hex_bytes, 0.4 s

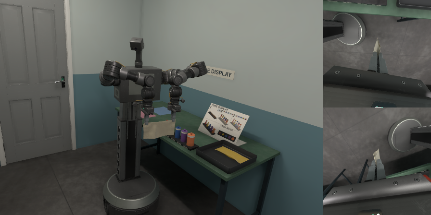R -64 554 1410, 0 100 0, -46 0 89, 3. L 122 554 1508, 0 100 0, 46 0 -89, 3. Base. Camera 1636, 2 30 95, 100 -7 0

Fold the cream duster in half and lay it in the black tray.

800800800800800800F68800800800800800800F43D007FB7E6
